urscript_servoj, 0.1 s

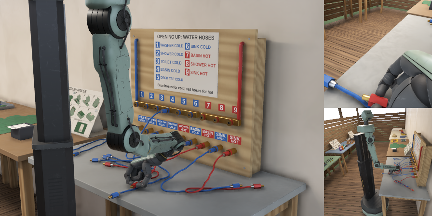R joints -39 2 78 38 -106 -77, 199 254 8, -38 -32 -87, -64 77 -1, 5, tips 23 36 130, 25 67 130, 8 53 77, -14 51 68. Torso joints 780. Base. Camera -115 -1353 683, 26 95 -20, 96 -26 -1
servoj([-0.6854, 0.0398, 1.3688, 0.6696, -1.8563, -1.3524])
rq_move(244)
set_thumb([0.023, 0.036, 0.130])
set_index([0.025, 0.067, 0.130])
set_middle([0.008, 0.053, 0.077])
set_ring([-0.014, 0.051, 0.068])
set_torso([0.780])
set_base([0.000, 0.000, 0.0000])

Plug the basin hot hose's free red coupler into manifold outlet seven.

servoj([-0.6343, 0.0179, 1.4896, 0.7143, -1.8865, -1.2178])
rq_move(255)
set_thumb([0.025, 0.061, 0.115])
set_index([0.029, 0.044, 0.116])
set_middle([0.008, 0.053, 0.076])
set_base([0.000, 0.000, 0.0002])
